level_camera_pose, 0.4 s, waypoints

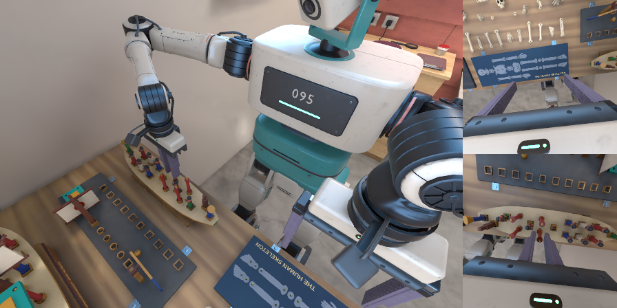R -170 533 432, 1 100 0, -77 1 64, 23. L 163 378 112, 0 100 0, -78 0 63, 128. Base. Camera 644, 2 72 69, 100 -3 0
R458633358501600500423501564023 L541594278500600500422500563128 B500500500

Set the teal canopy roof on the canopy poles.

R458630358501600500423501564023
